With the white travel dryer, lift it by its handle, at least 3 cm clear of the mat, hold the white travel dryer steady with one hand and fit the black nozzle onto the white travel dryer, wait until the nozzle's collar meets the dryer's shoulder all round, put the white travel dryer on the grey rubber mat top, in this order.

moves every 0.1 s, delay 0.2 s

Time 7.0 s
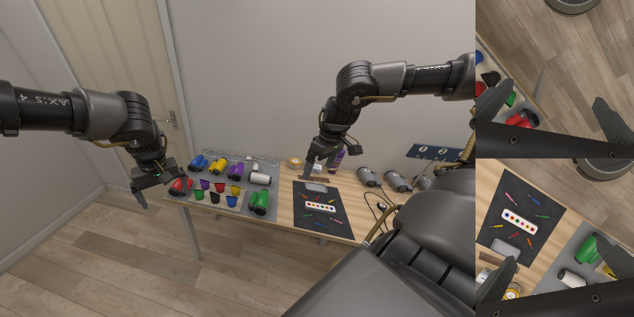C536 R569591356500600500414500449110e616508317 L444599332500600500414500449110e422504275

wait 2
R499501502501499501500
R498502506503498503500
R497503511505497504500
R496504516506495506500
R494505521508494507500e513522502
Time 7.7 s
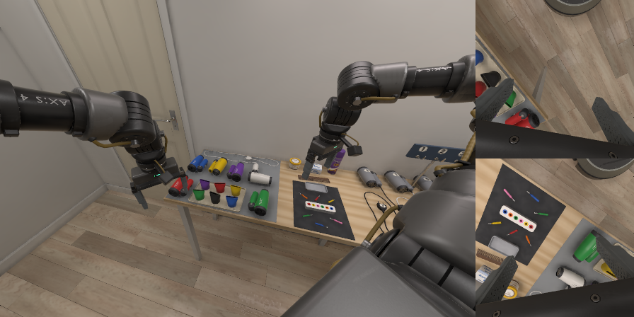C536 R569592358497600503415499447110e618511317 L444599333500600500414500449110e422504275

R493506525511494508500e517530502
R492507530513493509500e518535502
R492507533515493510500e518538501
R491506537517493510500e518544501
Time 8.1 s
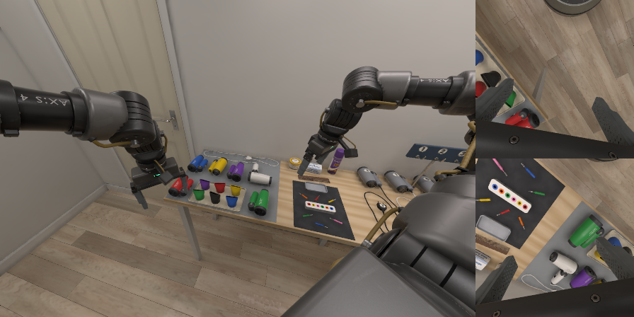C536 R566595368485598516420498440110e623521318 L444599333500600500414500449110e422504275

R492505540519494510500e516549501
R493505542520495509500e514553501
R494505544521497508500e511558502
R495506545522498507500
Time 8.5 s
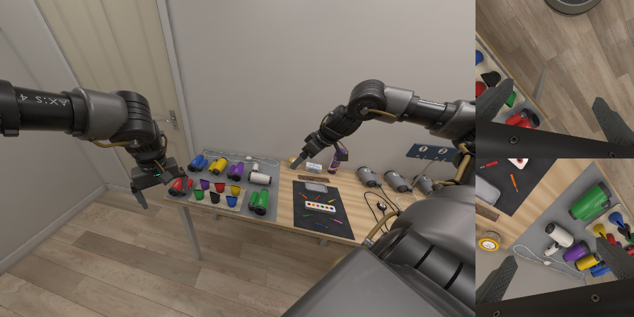C536 R563597383470588537426503433110e629539318 L444599332500600500414500449110e422504275

R497508544521500506500
R499509543521503505500e495571503
R501512542520505503500e488577503
R501516540518507501500e481575504
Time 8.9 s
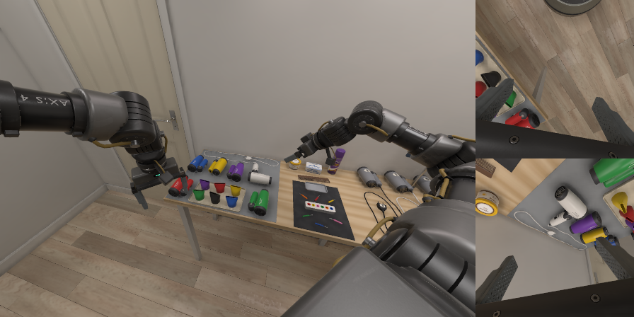C536 R562600401463572559426515435110e631563319 L444599332500600500414500449110e422504275

R502520536515509499500e475570503
R501527531511510498500e468570503
R498531526508510496500e462566502
R494537521504510495500e456562502
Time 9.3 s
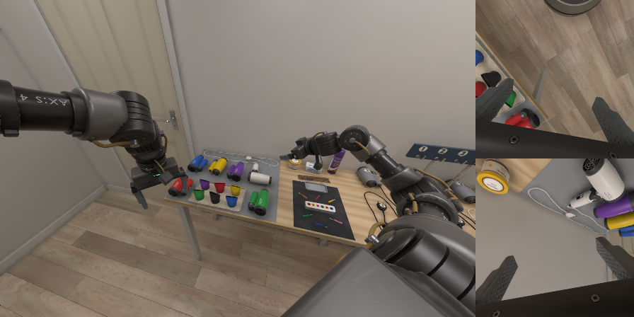C536 R563608415470558576420528447110e621592320 L444599332500600500414500449110e422504275

R489540515501510494500e450558501
R484542509497510494500e446552501
R479537505495511496500e443545501
R476528503494514501500e440538503
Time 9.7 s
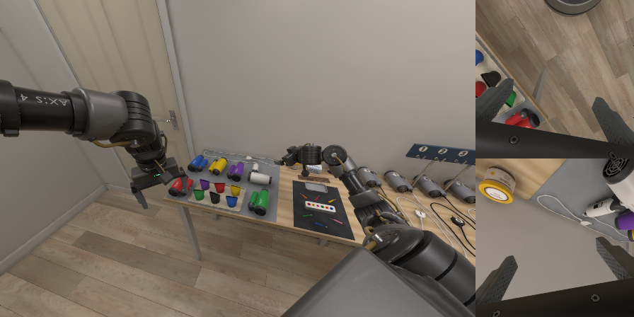C536 R559624422484558580416534458110e603615321 L444599332500600500414500449110e422504275

R474515503494518507500e438531505
R472505501493522513500e437522507
R471498499492524517500e437514508
R470496495491523517500e440508507
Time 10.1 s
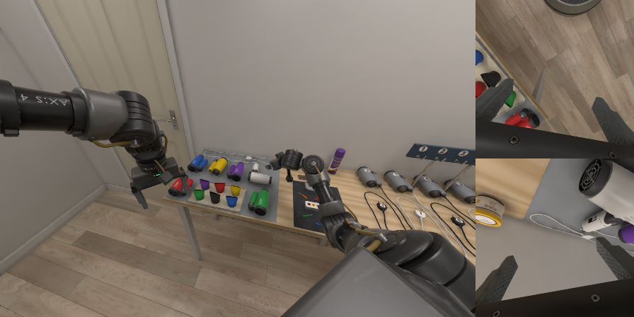C536 R549631423497565576406524476110e579627323 L444599332500600500414500449110e422504275

R470497491490520516500
R469497488490517515500
R471497488490515513500
R473497488490512511500
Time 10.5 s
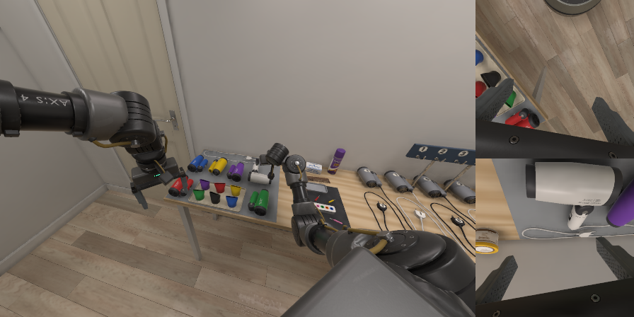C536 R538630420501575567400500501110e556630325 L444599332500600500414500449110e422504275

R475498488491509509500
R479498488492507507500
R484498491494505505500
R489499494496503503500
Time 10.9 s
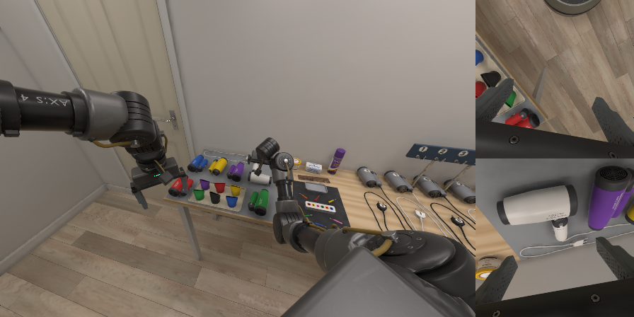C536 R527630415499582557402488516110e542628326 L444599332500600500414500449110e422504275

R494499497
hold
R500500499
hold
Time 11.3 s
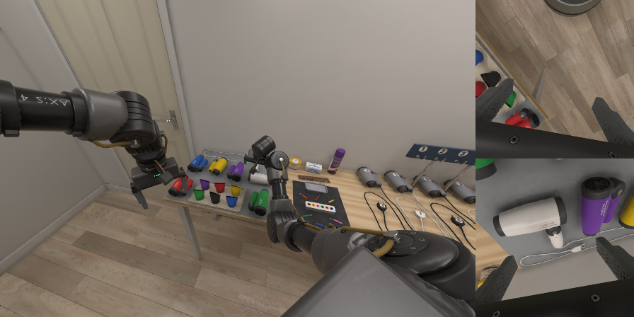C536 R525629414499584554403486519110e539627326 L444599333500600500414500449110e422504275

hold
L501502501500497498467
L503504503500493495500
L506507506500489492500
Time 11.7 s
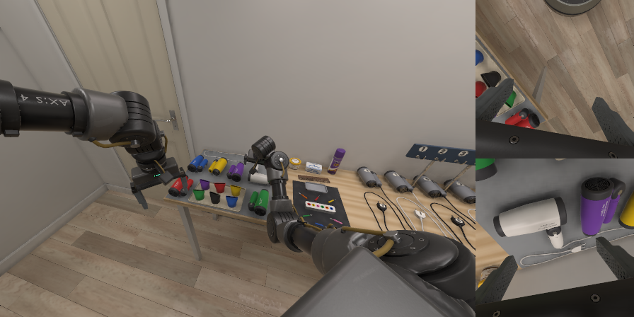C536 R524629414499584554403486519110e539628326 L444599333501600500414501448110e421505275

L507508508501486490500
L508509509501484489500
L508509509501483488500
R500499500 L509510509500483488500
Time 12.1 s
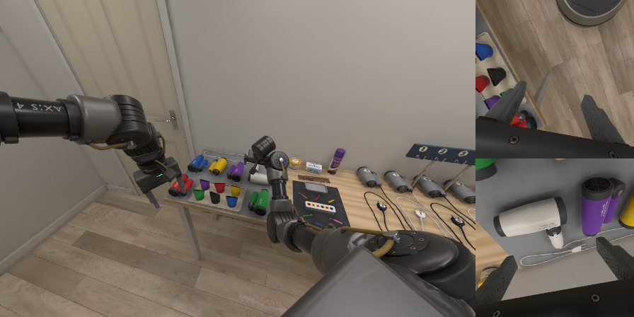C536 R525629414499584554403486519110e539628326 L446602336513599502426511434077e414510277

L509509509500484489500
L508509510501484489500
L508508510501484488500
L508509510501483488500
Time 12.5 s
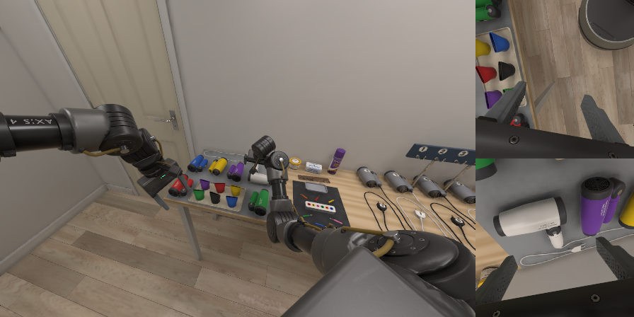C536 R525629414499584554403486519110e539627326 L450606339527596507445521419077e406518278

L508509510501483488500
L508509510501483488500
L508508510500484489500
L508508510500484489500
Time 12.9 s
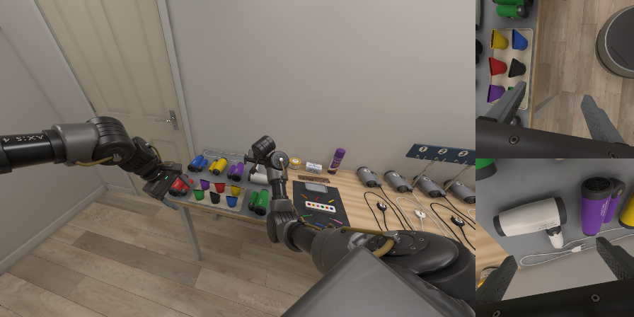C536 R525629414499584554403486519110e539627326 L453610344540590516470529409077e397528277

L508509510501484489500
L507509510501484488500
L507508511501484488500
L506508511501483488500
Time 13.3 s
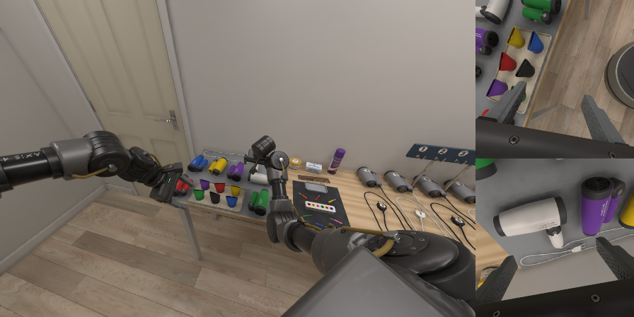C536 R524629414499584554403486519110e539627326 L456613348549583526496532405077e391538277

L507508511501483489500
L506508510501484489500
L507508510501484489500
L506508510501484488500
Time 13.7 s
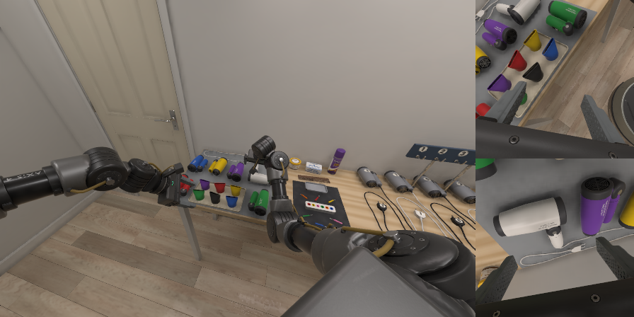C536 R524629414499584554403486519110e539627326 L459616352554575539522532408077e386548275

L505508511501483488500
L505508511501483488500
L506508511501484489500
L506508511500484489500
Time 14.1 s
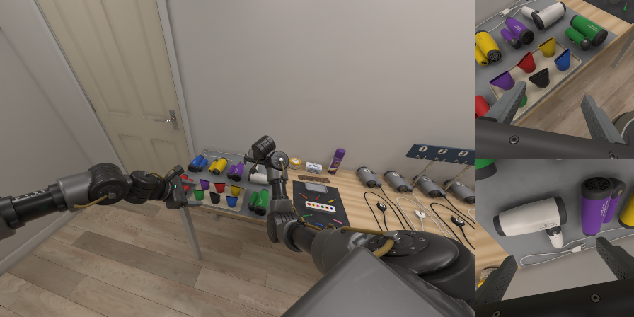C536 R525629414499584554403486519110e539627326 L461620357555565552548527416077e384559274

L505508511500483489500
L505508510501483488500
L505508510501484488500
L504509510501484489500
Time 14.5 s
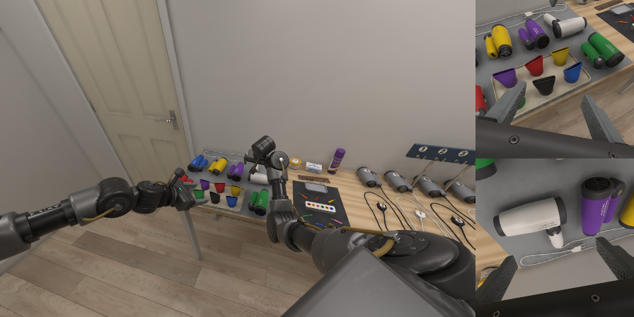C536 R524629414499584554403486519110e539627326 L463623361551557564569518430077e384569273

L504509510501484489500
L504507509501485490500
L504506508501487491500
L503505507501489493500
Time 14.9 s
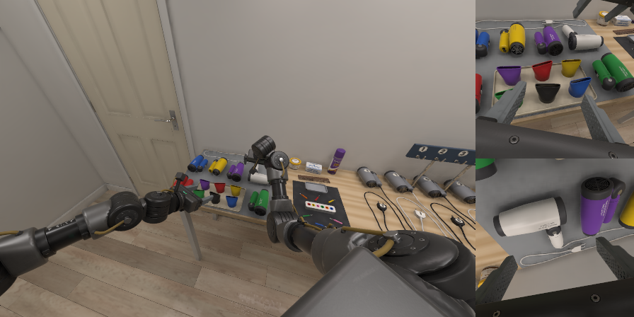C536 R524629414499584554403486519110e539627326 L465627365544549575584507446077e386580272

L502504505500492495500
L501502502500496497500
hold
hold
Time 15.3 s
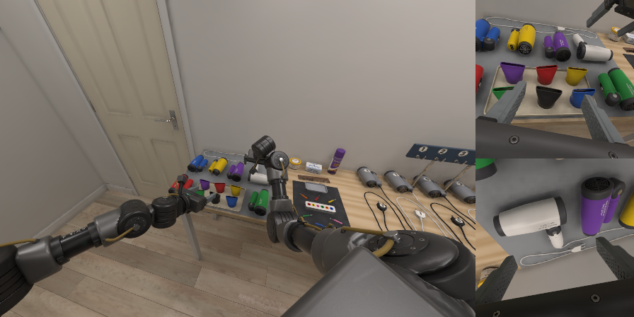C536 R524629414499584554403486519110e539627326 L466628367539546580590500456077e389585272

hold
R500503503500500500460 L500503502500500500494
R501508507500500500460 L501508504
R502516514499501500460 L503516507500499500500
R503523521500501501465 L504523509
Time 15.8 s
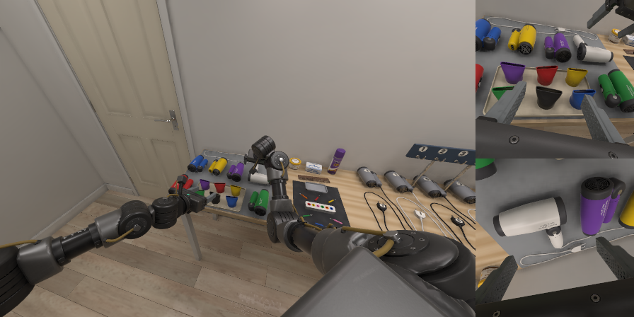C536 R524630415499584554403486519099e541627327 L466629368539546580590500456071e390586273

R503529527500500501500 L505529513
R503533530 L506531516501499500500
R502535530 L509529520
R502535528 L510524522
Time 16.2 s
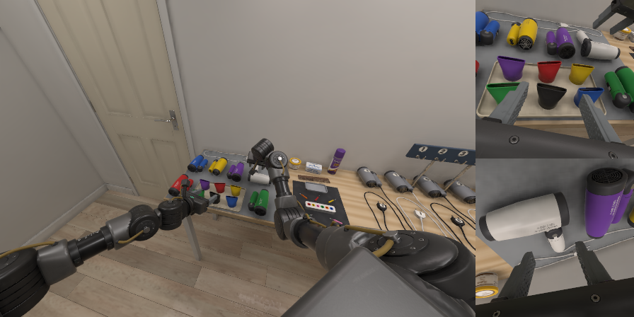C536 R525640423499585553403486520056e550624331 L467638372538546580590500457071e396592274

R501531523 L510518522
R501525518 L509514519
R500518512 L507508514
R499512508 L504505509
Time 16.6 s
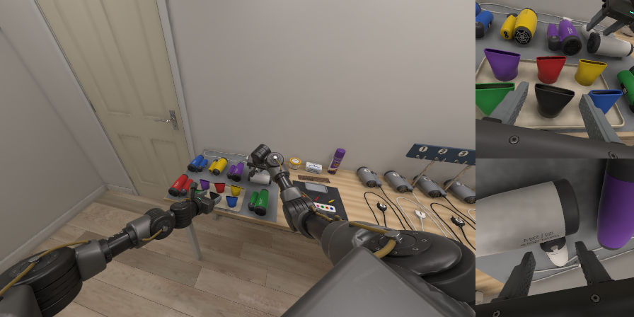C536 R526653433499585553403486520056e555620335 L471648380538545581591500458071e408597278

L502502504
R499502501
hold
hold
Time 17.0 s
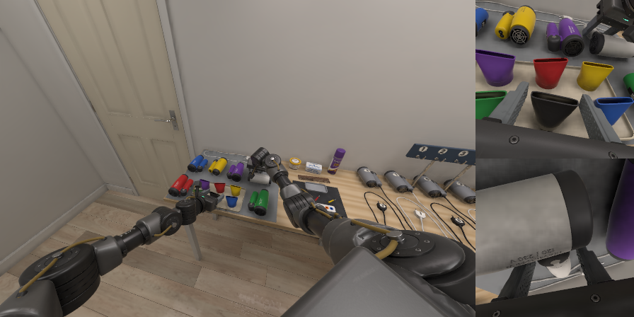C536 R526657436498585553403486520056e555618337 L473650384538545581591500458071e412597279

hold
R500500499500501500460 L500500500500500500460
R500500499500501500460 L500500500500500500460
R500499500500500500460 L500500500500500500460
R500499500500500500462 L500500500500500500490
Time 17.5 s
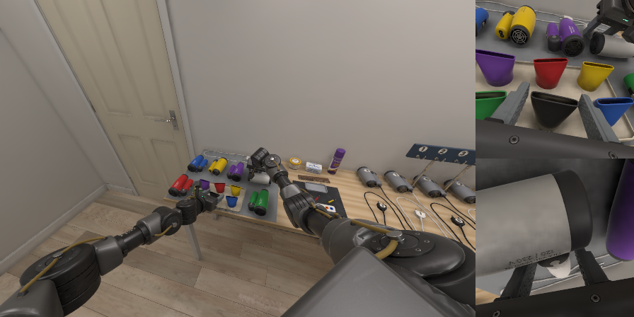C536 R526658436499585553403486520038e555618337 L473650384537545581591500458059e412597279

L500500500500500500490
L500500500500500500490
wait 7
R500498500
hold
hold
R500493499 L500489500
R500486499 L500476500
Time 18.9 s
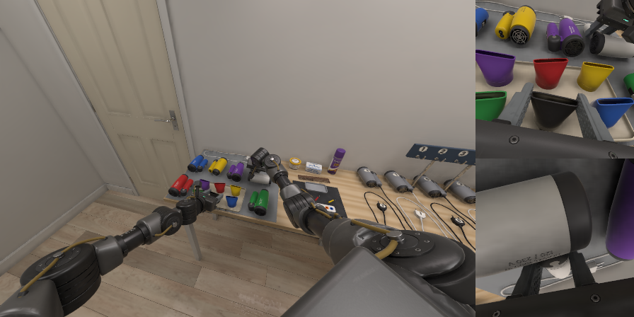C536 R526658437499584554403486520034e555618336 L473650384537545581591500458058e412597279

R499477499 L501460499502501503500
R499471499 L503453498504502506500
R496468499500501500500 L506460497506504511500
R494469498500502500500 L507474497508505514500
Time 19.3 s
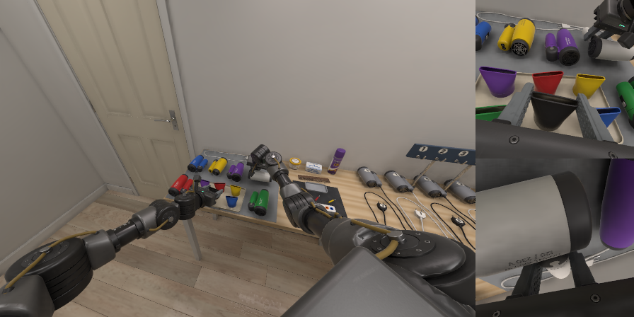C536 R526650436499584554403486520034e554618337 L474637384537544582590505457058e407590281

R490471497500504500500 L508484497510506516500
R487472497501506500500 L508487497511507516500
R483474497502507500500 L509487496510507516500
R480476496502507500500 L509487496510506516500
